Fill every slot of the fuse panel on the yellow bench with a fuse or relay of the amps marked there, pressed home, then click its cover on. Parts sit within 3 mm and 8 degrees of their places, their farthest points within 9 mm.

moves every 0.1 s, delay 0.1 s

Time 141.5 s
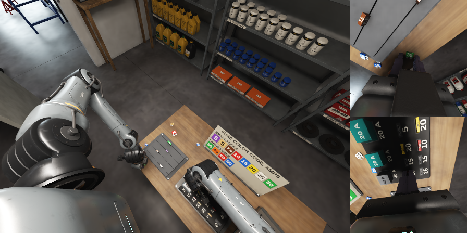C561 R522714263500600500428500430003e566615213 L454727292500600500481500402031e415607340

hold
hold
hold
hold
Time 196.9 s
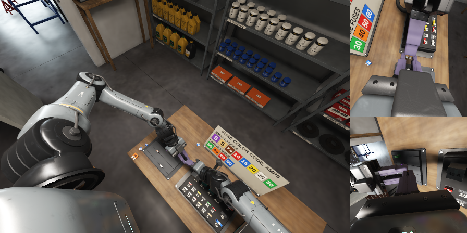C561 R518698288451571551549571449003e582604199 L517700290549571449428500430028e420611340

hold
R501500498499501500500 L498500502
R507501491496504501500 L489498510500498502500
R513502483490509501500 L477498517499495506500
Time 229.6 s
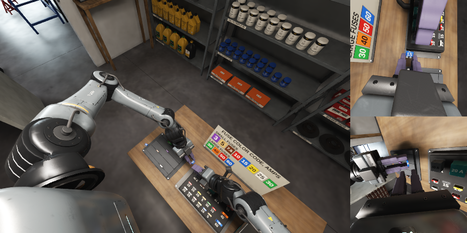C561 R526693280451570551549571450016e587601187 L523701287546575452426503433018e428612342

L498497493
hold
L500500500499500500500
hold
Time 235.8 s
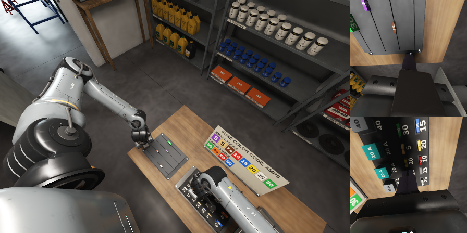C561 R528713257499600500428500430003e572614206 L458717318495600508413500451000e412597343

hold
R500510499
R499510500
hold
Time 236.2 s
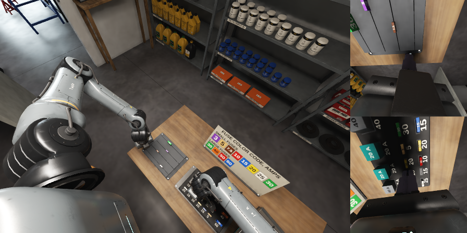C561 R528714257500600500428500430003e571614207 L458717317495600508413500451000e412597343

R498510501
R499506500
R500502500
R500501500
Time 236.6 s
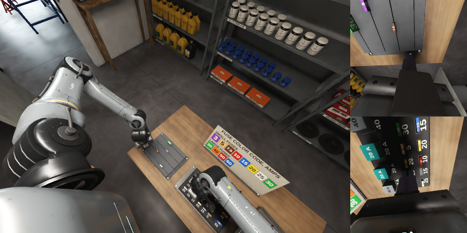C561 R528714258500600500428500430003e571614207 L458717318495600508413500451000e412597343

L500500500
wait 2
R500501500500500500510 L498501501499493499529
L496501503498485498500
L494501504497479497500
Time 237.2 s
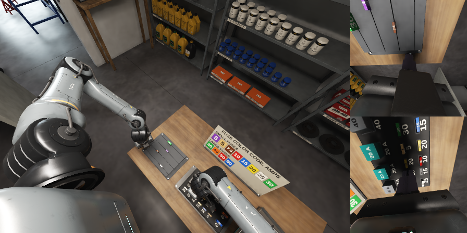C561 R528714257500600500428500430003e571614207 L458717318496600507417500445000e411596343

L494501504496477496500
L495501503496481497500
L497501502497488498500
L499501501499494499500
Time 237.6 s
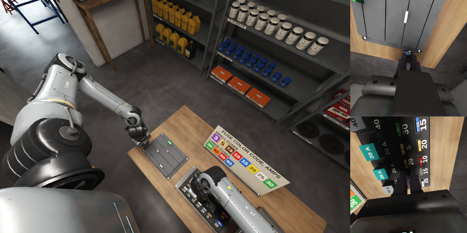C561 R528714257500600500428500430013e571614207 L455717319499600501437500423029e408593342

R500498500
R500488501501499500500
R499477503502496501500
R495477507507483505500e515484492
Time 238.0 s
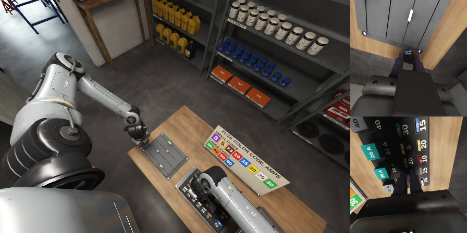C561 R527710258500600501429500429013e573612206 L455718320500600500439500421029e408592342

R491482510513469509500e520484482
R489486513517462509500e519487478 L500500499
R487488516519462508503e515491479
R485489518521463506500e513493480
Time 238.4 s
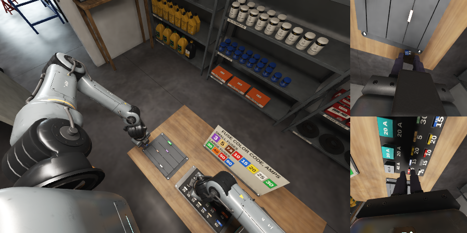C561 R523702263484597517468511406013e581606198 L455718319500600500439500421029e408592342

R486489518524463504500e511494482
R486489517526464502500e509495484
R486488517527466500500
R487489517527470499500
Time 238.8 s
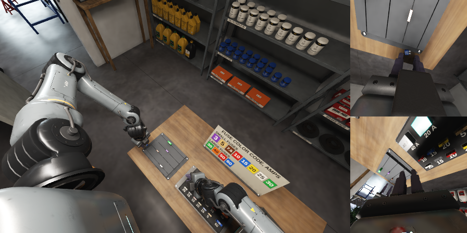C561 R517697270464586537520545413016e585603192 L455718319500600500439500421029e408592342

R488491515526474498500
R492493510521481497500
R495495506514488498500
R497497504507494499500
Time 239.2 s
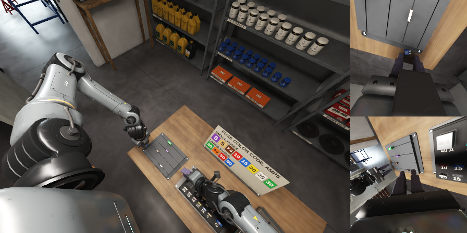C561 R513693276452572550547569445016e585605189 L455718319500600500439500421029e408592342

hold
hold
R500500500500500500500
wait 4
L498504502
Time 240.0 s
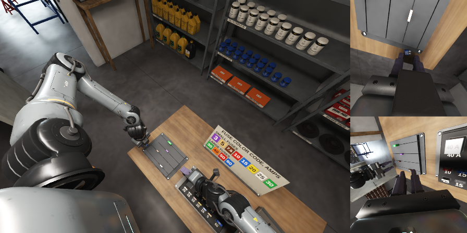C561 R512693277451571551549571449016e585605189 L455718319500600500439500421029e408592342

L496509505
L495513506
L496514506499499500500
L497512503
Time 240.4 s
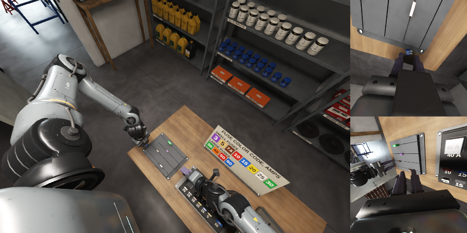C561 R512693277451571551549571449016e585605189 L453723322500600500440500420029e408595342

L499509501
L500507499
L500505500
L499503501
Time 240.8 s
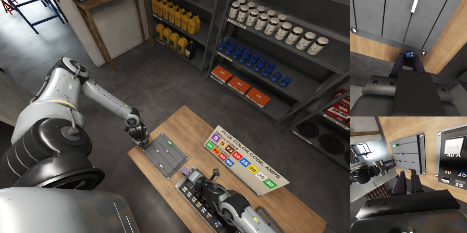C561 R512693277451571551549571449016e585605189 L453726322500600500440499420029e409597342

L500501500
hold
L500500500501500500479
L500500500
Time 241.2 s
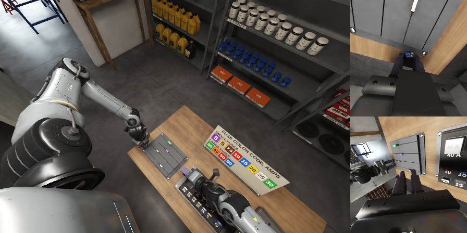C561 R512693277451571551549571449016e585605189 L453726322500600500440500420029e409597342

hold
hold
hold
hold
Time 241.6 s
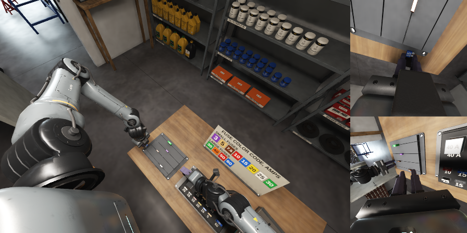C561 R512693277451571551549571449016e585605189 L453726322500600500440500420018e409597342

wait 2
L500493500
L499487498
R500500500 L494489489
L490494478
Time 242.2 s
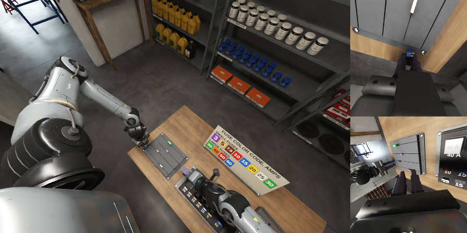C561 R512693277451571551549571449016e585605189 L453723321500600501440500420018e408594342

L489498472
L488499473
L489500473
L488501474
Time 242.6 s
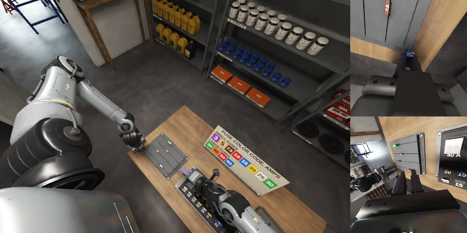C561 R512693277451571551549571449016e585605189 L448722309500600501440500420018e406595341

L490504477
L492508482
L496510489499500499500
L499510497500500499511
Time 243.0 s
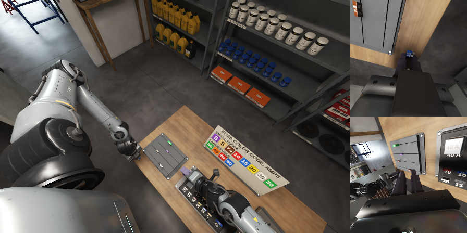C561 R512693277451571551549571449016e585605189 L444724300500600500440500420018e406599339

L500506501500500500500
hold
hold
hold
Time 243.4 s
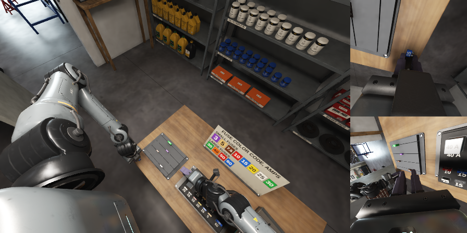C561 R512693277451571551549571449016e585605189 L444726300500600500440500420029e406600339

hold
L500498500
L500491500500497500500
L501484500500491500500
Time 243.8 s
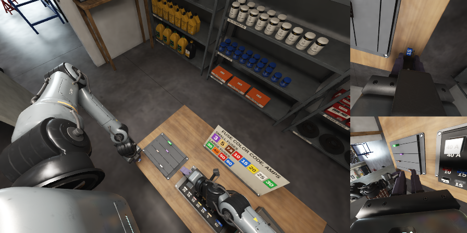C561 R512693277451571551549571449016e585605189 L444726300500600500440500420029e405598339

L501486500500477500500
L501492499500464500500
L501495497500459500500
L503495498500458500500
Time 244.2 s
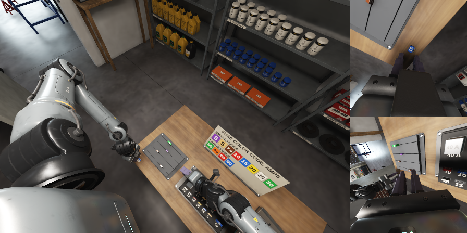C561 R512693277451571551549571449016e585605189 L444720300500600500477500403029e404596339

L503496498500458500500
L503497498500458500500
L503497497499457500500
L504497497499458500500e502500501
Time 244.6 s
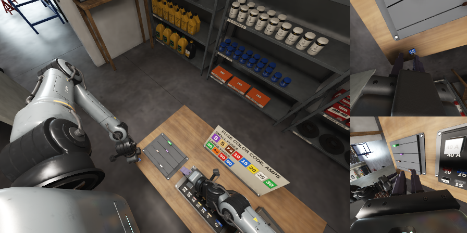C561 R512693277451571551549571449016e585605189 L445719298500600500540500408029e403596339

L504498497500460500500e504502501
L503499497500464500500
L502499498500473500500
L501499499500482500500
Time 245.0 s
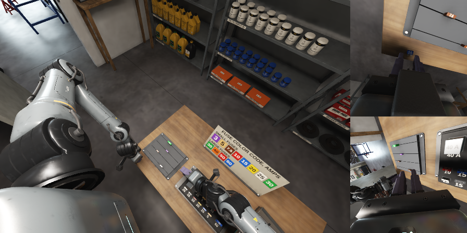C561 R512693277451571551549571449016e585605189 L447718297500600500584500445029e404596339

L501499499500491500500
hold
hold
hold
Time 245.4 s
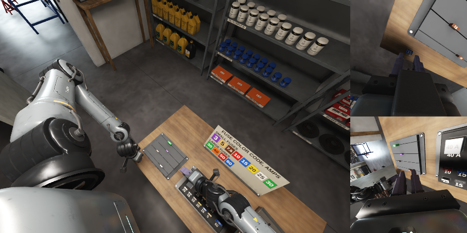C561 R512693277451571551549571449016e585605189 L447718297500600500589500455029e404596339

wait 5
L500502499500503500500
L498507497500509500500
L497511495500514500500
L496514494500516500500
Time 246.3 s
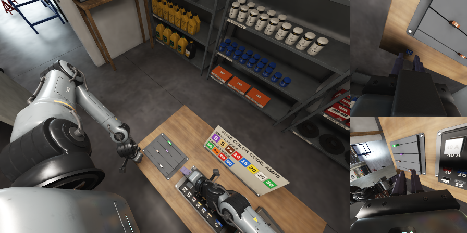C561 R512693277451571551549571449016e585605189 L446720296500600500585500447029e405599339

L497514495500513500500
L499511498
L500507500500502500500
L500506500
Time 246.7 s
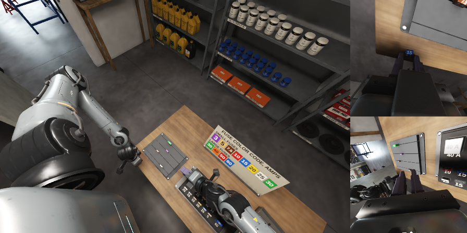C561 R512693277451571551549571449016e585605189 L446725295500600500576500435029e406602338

L500504499
L500502500
hold
L500500500500499500480
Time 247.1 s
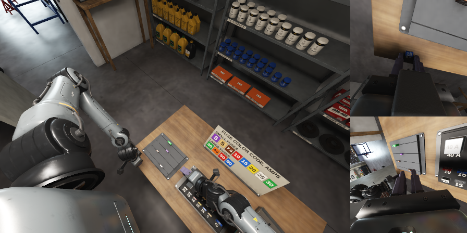C561 R512693277451571551549571449016e585605189 L446727294500600500576500435029e406603337

hold
L500500500500500500500
hold
hold
hold
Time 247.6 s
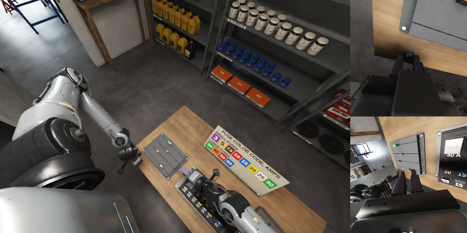C561 R512693277451571551549571449016e585605189 L446727294500600500576500435029e406603337

hold
hold
hold
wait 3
L500486500
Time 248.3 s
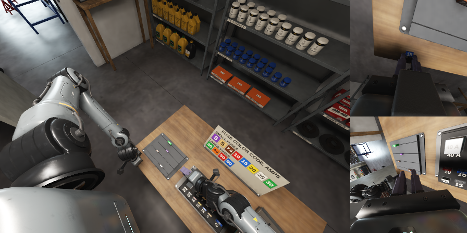C561 R512693277451571551549571449016e585605189 L446727294500600500576500435018e406603337

R500501500 L504473499499503499500
L520470497495517494500
L538472492491532488500
L549478489491539483500
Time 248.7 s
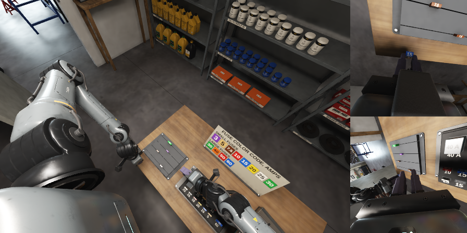C561 R512693277451571551549571449016e585605189 L454714293508599492556488418018e404595340

L554485488492540480500
R500500499 L557487488494540478500
L556487489496539476500
L556487489498538474500
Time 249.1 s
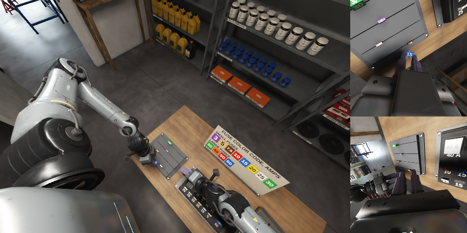C561 R512693277451571551549571449016e585605189 L479708287529591471493472404018e408598341

L555486488500536472500e517512503
L552487489502533471500
L546488491504528473500
L535491493503521479500
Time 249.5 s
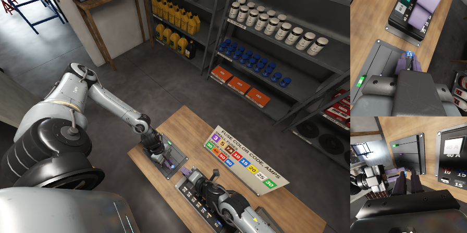C561 R512694277451571551549571449016e585605189 L502702283545576454438489422018e416604342

L523494496502513485500
L510497498501506492500
L502499499
hold
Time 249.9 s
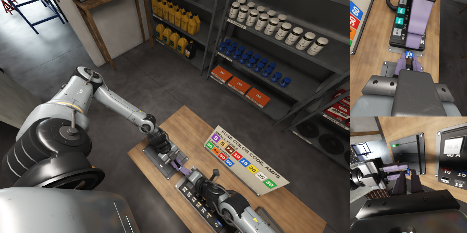C561 R512694277451571551549571449016e585605189 L508701281550570449428500430018e418606342

hold
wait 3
R498503503
R495506506
R494507506
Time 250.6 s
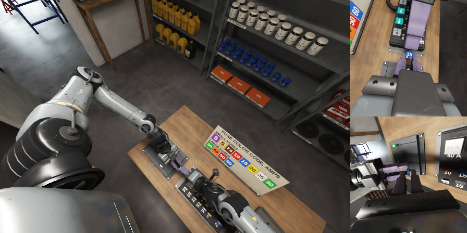C561 R511695278451571551549571449016e584606191 L508701281549570449428500430018e418606342

R495507505
R497506504
R498503502
R499501501
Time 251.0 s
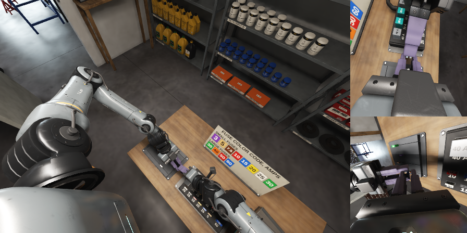C561 R509697280451571551549571449016e582608192 L508701281549570449428500430018e418606342

R500501500499500500483
hold
R500500500
hold
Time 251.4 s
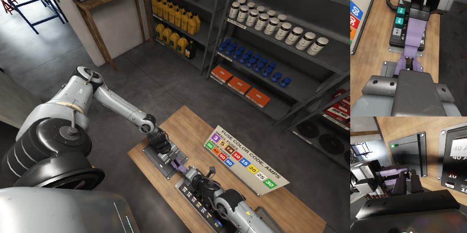C561 R509697280451571550549570449009e582608193 L508701281549570449428500430018e418606342

hold
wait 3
L500500501500500500513
hold
hold
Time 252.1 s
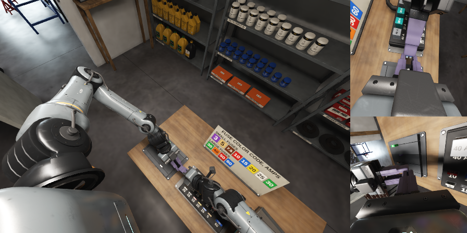C561 R509697280451571550549570449003e582608193 L508701281549570449428500430020e418606342

L500500500
hold
hold
R503500496498502500500 L496499504
R508501489494506501500 L488496512
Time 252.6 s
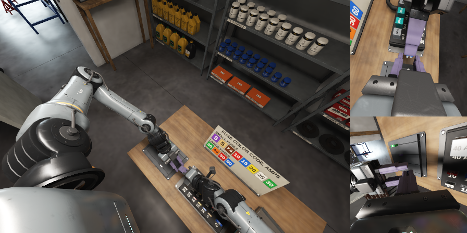C561 R509697279451571550549570448003e582608192 L508701281549570449428500430031e418605342

R511503484486513502500e505494494 L484497517
R511505480477523503500e503494501 L485499516
R510506478471531503500e500497505 L490501511
R509506477471534502500e497500509 L495501504
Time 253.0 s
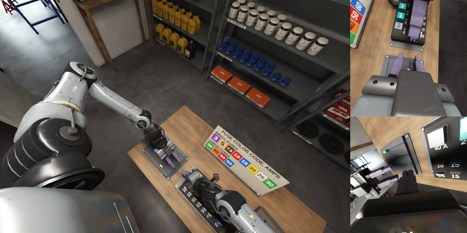C561 R514699272460582542529554421003e584606191 L501700288549571449428500430031e413600342

R509506476473535499500
R509506477474536497500
R508506477476538496500
R508506477478539493500e486507521
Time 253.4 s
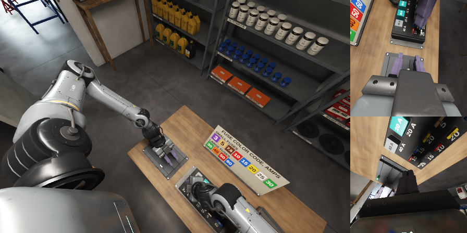C561 R518701261479595522479517404003e580608197 L501700289549570449428500430031e413600342

R507509478481538491500e483508523
R507512482485534490500e482509523
R504515487489525492500e485503522
R502518494495512496500e491500515
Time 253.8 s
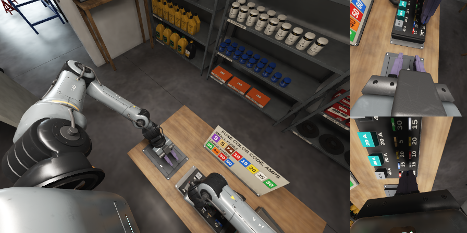C561 R521706252498600502433501426003e574611206 L501700288549570449428500430031e413600342

R501515499
R500507499
hold
hold
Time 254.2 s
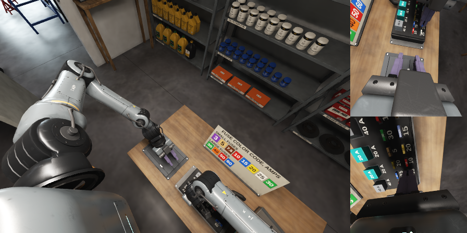C561 R522711251500600500428500430003e572612207 L501700289549570449428500430031e413600342

hold
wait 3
R500502500
R500504500
R500505500
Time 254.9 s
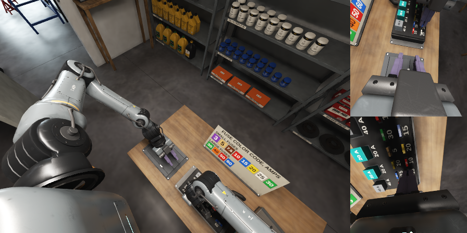C561 R522712251500600500428500430003e572612207 L501700289549570449428500430031e413600342

R500505500
R501507499
R502509498
R502511497500500500500
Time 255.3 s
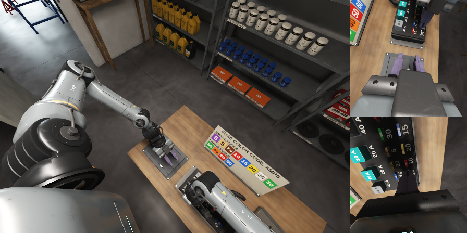C561 R522713251500600500428500430003e572613207 L501700289549570449428500430031e413600342

R503514496
R502512497
hold
R500510499
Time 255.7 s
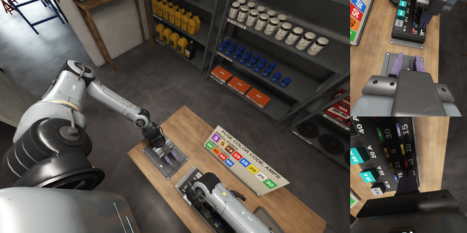C561 R522714251499600501428500430003e572613206 L501700289549570449428500430031e413600342

R499510500
R498511501
R498510501
R499506501
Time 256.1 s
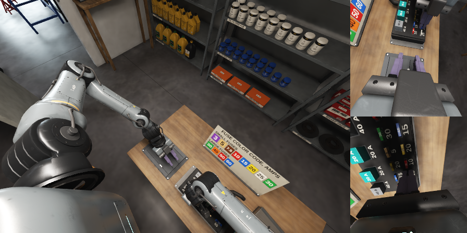C561 R522714251500600500429500430003e571614207 L501700288549570449428500430031e413600342

R500502500
R500501500
hold
hold
hold
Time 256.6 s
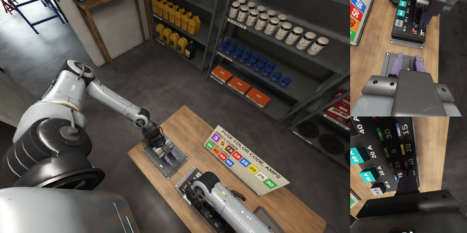C561 R522714251500600500428500430003e572613207 L501699289549570449428500430031e413599342

R500501500500500500510
hold
hold
hold
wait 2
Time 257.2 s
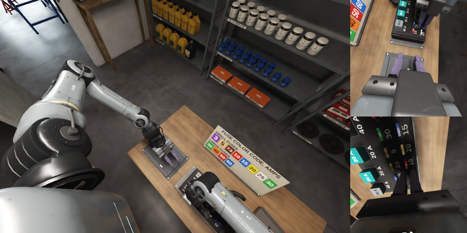C561 R522714251500600500428500430013e572614207 L501700289549570449428500430031e413600342

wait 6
R501492500500499500500
R503478499500498500500
R516475490500491500500
R536482476500480500500e529474474
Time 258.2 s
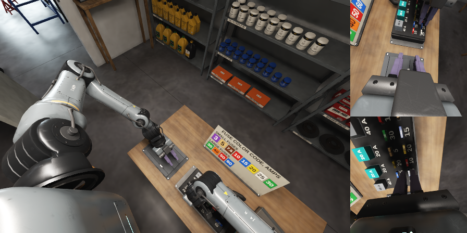C561 R524707250500600500433500426013e576609205 L501700289549571449428500430031e413600342

R549490466500473500500e533471462 L501500499
R553494464500471500500e530472456
R553497465500471500520e525474454
R553497465500471500500e521473453
